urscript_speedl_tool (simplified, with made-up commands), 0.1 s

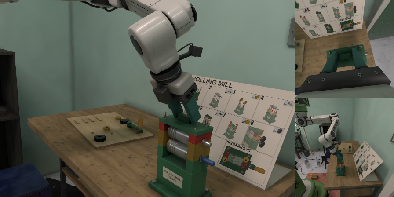R 104 173 591, 44 82 37, 64 0 -77, 47. Base. Camera 393, 1 23 97, 100 -4 0

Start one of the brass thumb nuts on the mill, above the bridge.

speedl(in_tool([0.046, 0.000, -0.062, 0.00, 0.00, 0.00]), a=5)
rq_move(107)
set_base([0.000, 0.000, 0.00])
